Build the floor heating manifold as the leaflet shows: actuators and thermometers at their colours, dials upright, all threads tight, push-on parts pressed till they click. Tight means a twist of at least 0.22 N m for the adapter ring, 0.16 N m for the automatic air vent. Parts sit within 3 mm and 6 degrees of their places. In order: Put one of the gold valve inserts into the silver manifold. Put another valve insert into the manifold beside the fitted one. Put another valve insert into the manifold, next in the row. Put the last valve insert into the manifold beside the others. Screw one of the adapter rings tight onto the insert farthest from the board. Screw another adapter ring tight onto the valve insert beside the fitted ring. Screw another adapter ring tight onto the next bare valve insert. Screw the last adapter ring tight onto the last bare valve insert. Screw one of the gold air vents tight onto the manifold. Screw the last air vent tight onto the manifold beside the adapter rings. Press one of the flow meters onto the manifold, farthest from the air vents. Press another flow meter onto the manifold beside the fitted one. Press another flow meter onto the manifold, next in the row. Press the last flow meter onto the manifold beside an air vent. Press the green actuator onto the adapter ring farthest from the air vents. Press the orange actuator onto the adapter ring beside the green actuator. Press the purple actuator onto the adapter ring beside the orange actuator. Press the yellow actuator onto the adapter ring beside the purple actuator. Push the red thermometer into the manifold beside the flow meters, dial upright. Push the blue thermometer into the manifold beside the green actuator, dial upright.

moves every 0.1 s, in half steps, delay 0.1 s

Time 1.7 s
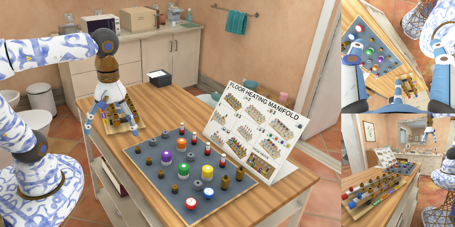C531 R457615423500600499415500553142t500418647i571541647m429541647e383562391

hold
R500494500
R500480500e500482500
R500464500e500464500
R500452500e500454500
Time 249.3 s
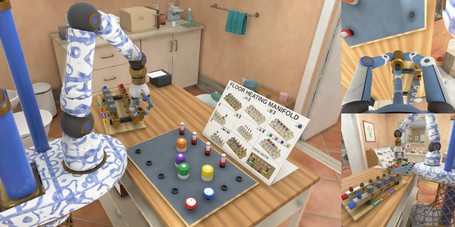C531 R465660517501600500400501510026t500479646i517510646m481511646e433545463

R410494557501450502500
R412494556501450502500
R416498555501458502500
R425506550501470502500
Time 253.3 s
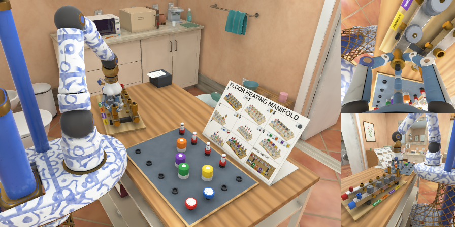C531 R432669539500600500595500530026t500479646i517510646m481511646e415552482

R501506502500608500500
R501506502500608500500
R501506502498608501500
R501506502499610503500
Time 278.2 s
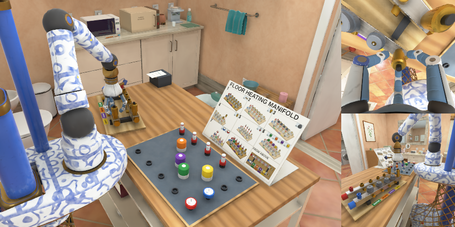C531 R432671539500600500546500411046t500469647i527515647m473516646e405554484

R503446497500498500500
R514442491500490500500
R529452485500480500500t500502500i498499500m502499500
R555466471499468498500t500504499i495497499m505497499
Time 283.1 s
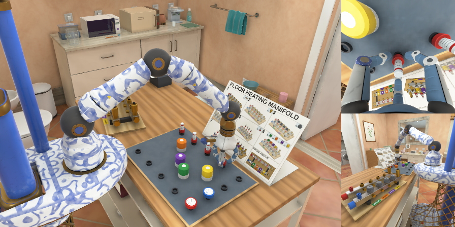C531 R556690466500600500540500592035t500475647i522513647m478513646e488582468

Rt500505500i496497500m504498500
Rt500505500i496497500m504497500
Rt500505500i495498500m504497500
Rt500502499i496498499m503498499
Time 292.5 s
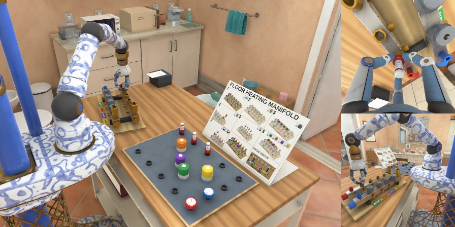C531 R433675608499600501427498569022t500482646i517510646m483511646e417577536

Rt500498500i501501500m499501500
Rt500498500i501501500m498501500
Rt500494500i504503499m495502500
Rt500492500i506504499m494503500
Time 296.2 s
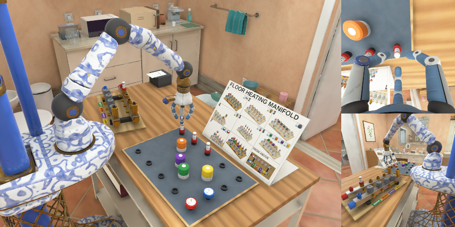C531 R515675524500600500506500600041t500471647i525515647m475514646e451565504

hold
hold
hold
hold
R498508501
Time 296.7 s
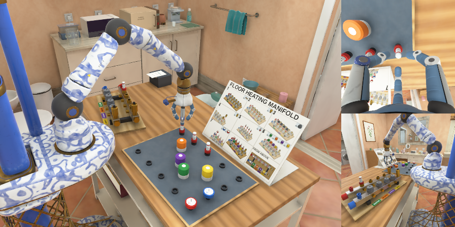C531 R515675524500600500506500600041t500471647i525515647m475514646e451566504

R498518501
R498534501
R500548500
R500550500500502500500
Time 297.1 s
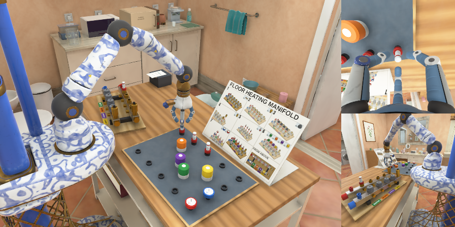C531 R515680524500600500506500600041t500471647i525515647m475514646e452567505

R499544498
R499534498500500500500
R500526500
R500514500
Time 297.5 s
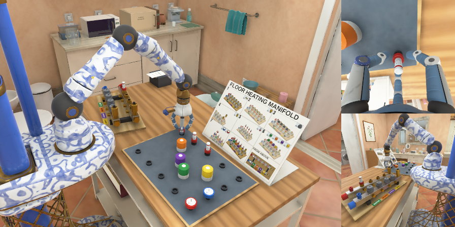C531 R515689524500600500506500600041t500471647i525515647m475514646e456572506

hold
hold
Rt500503500i498498500m502499500
Rt500505500i496497500m504498500
Rt500506500
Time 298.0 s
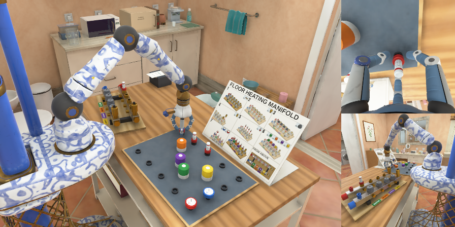C531 R515690524500600500506500600041t500472647i525514647m475514646e457573507

Rt500505500i496498500m504498500
Rt500505500i496498500m504498500
Rt500505500i496498500m504498500
Rt500505500i496498500m504498500
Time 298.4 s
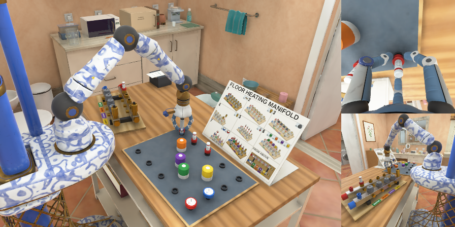C531 R515690524500600500506500600029t500479647i520511647m480512646e457573507

Rt500501500i496497500m500499500
Rt500503498i496498498m503498498
Rt500508496i490494495m510494495
Rt500511495i489494494m513493494
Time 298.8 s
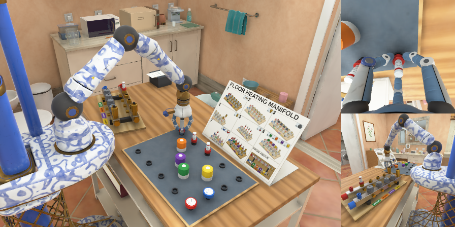C531 R515690524500600500506500600025t500481647i517510647m481511647e457573507

R500500500t500510496
hold
hold
R500484500i489493495
R498466501
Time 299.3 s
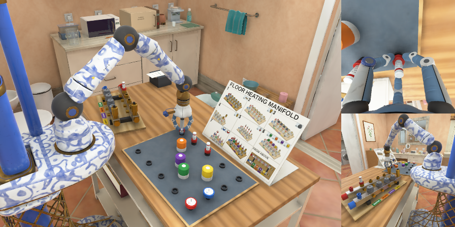C531 R515690524500600500506500600023t500482646i517510646m482511646e457573507

R491452505500494500500
R483444513500488500500
R470444528500484500500
R451448542500480500500e453470507
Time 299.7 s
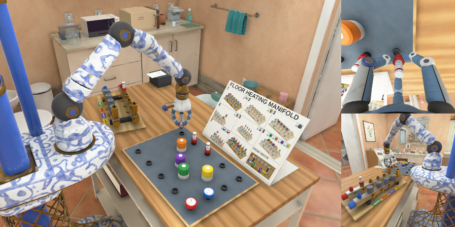C531 R514681525500600500502500600023t500482646i517510646m482511646e453568505

R435458554498476501500
R426466564498476501500i488493494
R423476567501476502500t500510496i488493493m513493494
R421482568501474502500
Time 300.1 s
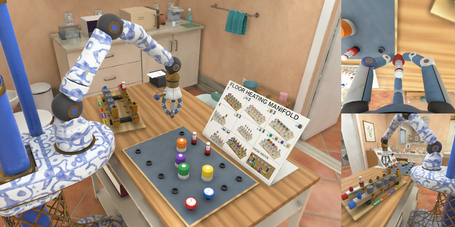C531 R501672537501600500486500599023t500482646i517510646m482511646e442561507

R419486569500474500500t500509496i489494494m511494495
R420488571500474500500
R420490571501474502500
R419490569501474502500
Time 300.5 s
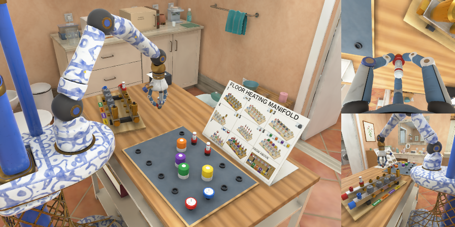C531 R484669552501600500467500595022t500482646i517510646m482511646e434558509

R417490569500474500500
R417488569500474500500
R420488571501476502500e467506527
R422490570501474502500
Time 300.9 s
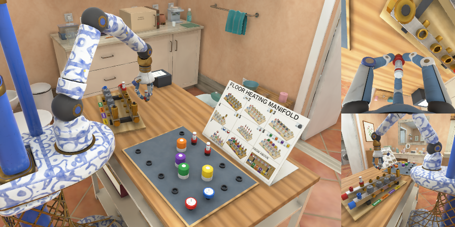C531 R467667567501600500450500587022t500482646i517510646m482511646e427558513

R419492569500474500500
R419492569500476500500
R424496565501476502500
R432504558501480502500
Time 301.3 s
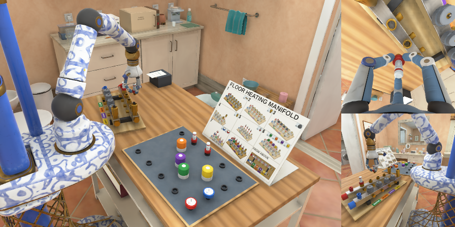C531 R450665582500600500435501576022t500482646i517510646m482511646e421560519

R450514542502488499500i489493494m513493494
R466520530i490493495m512494495
R484516514
R497506503501500502500
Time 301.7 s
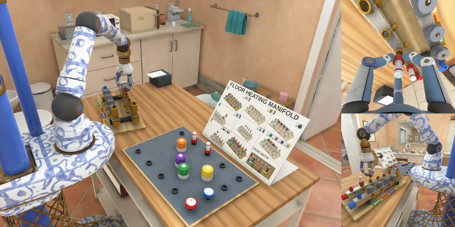C531 R439667592501600500427501569022t500482646i517510646m482511646e418564525

hold
hold
R502506499
R502514499
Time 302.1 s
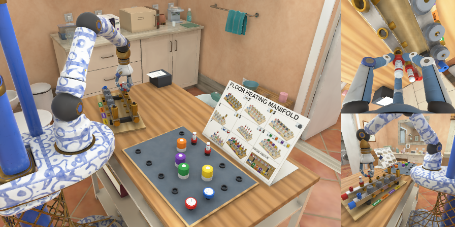C531 R439668593500600500427500569022t500482646i517510646m482511646e418565525

R502522499
R502524499
R499516498
hold
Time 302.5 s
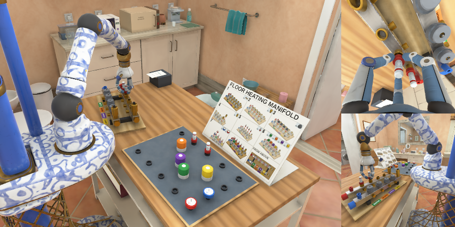C531 R439672593500600500427500569022t500482646i517510646m482511646e419566527

hold
hold
R501506502t500511494i485492492m515491492
R500512500t500512494m516490492
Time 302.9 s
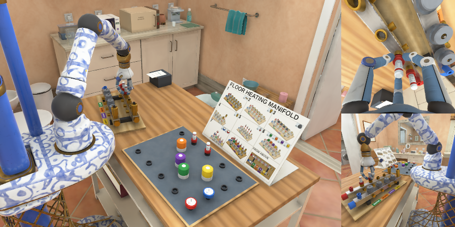C531 R439673593500600500427500569022t500482646i517510646m482511646e419567527

R500516500i484492492
R502518499
R502520499t500513494i484491491m517490491
R500526500t500514493i482489489m519489489
